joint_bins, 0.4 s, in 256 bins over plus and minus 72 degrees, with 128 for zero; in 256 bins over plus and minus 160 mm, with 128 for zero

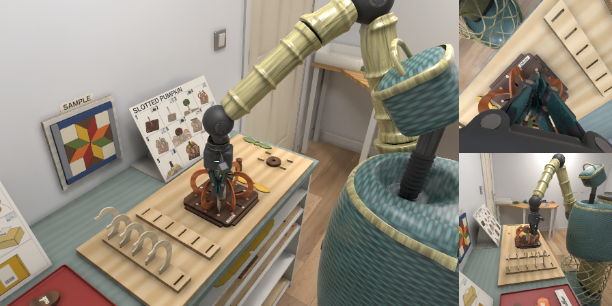R joints 159 3 38 119 -21 -48 110, 535 53 133, -1 0 -100, 86 50 -1, 3. Torso joints 462. Camera 37 721 803, 48 -69 -54, -82 -58 2

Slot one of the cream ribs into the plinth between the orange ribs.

134 120 129 127 125 125 133 0 128
